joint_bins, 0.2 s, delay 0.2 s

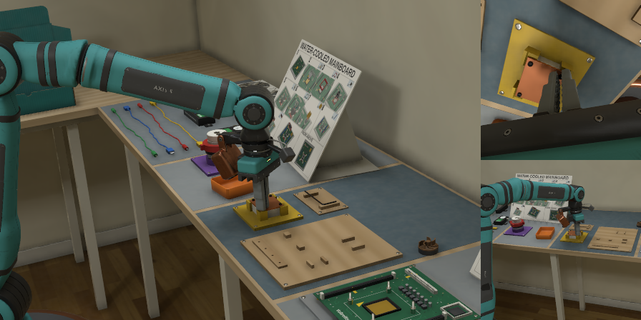R joints -35 7 102 0 71 -153, 597 373 36, 0 0 -100, 13 -99 0, 5. Camera 1597 -920 763, -59 73 -35, 79 60 -8

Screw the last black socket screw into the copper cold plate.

128 128 128 128 129 208 1
